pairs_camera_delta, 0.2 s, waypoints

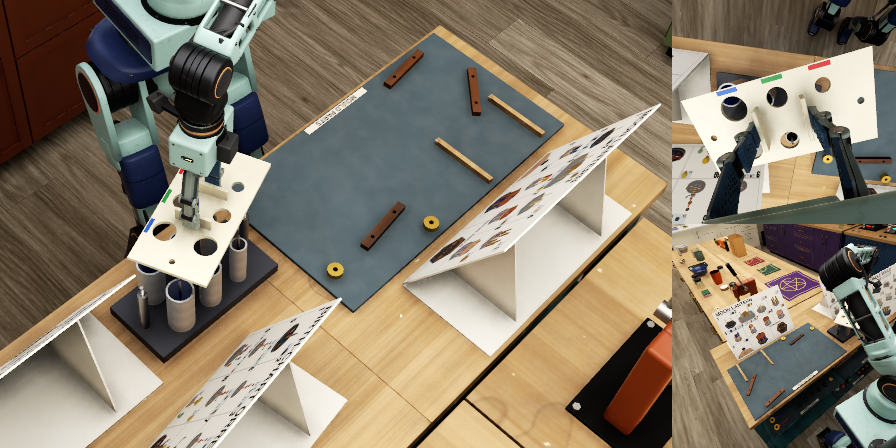R -205 -37 1667, -9 58 81, 35 -74 57, 67. Base. Camera 1539, 9 -58 -81

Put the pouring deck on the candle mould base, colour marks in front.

position x=-10 y=+11 z=-2 rotation rx=-0.8 ry=+5.2 rz=+7.3 grip=-9 | base forward=+0 left=+0 turn_left=+0.0
